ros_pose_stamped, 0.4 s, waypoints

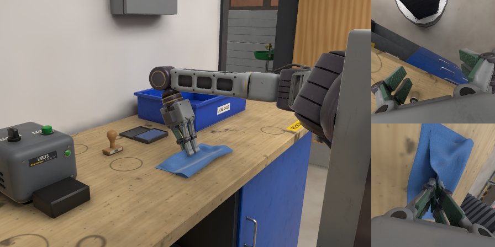R 175 -770 27, -30 32 -90, -62 65 44, 2. L 507 -19 133, 0 0 -100, 0 100 0, 112. Camera 315 139 413, -13 -94 -31, -99 13 0
right_pose: {position: {x: 0.1752, y: -0.7701, z: 0.0272}, orientation: {x: 0.364, y: -0.904, z: -0.210, w: 0.084}}
right_gripper: {position: 0.0020}
left_pose: {position: {x: 0.5072, y: -0.0195, z: 0.1334}, orientation: {x: 0.000, y: -1.000, z: -0.001, w: 0.001}}
left_gripper: {position: 0.1120}

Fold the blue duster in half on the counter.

right_pose: {position: {x: 0.1816, y: -0.7765, z: 0.0293}, orientation: {x: 0.369, y: -0.916, z: -0.149, w: 0.058}}
right_gripper: {position: 0.0342}
left_pose: {position: {x: 0.5071, y: -0.0198, z: 0.1335}, orientation: {x: 0.000, y: -1.000, z: -0.001, w: 0.001}}
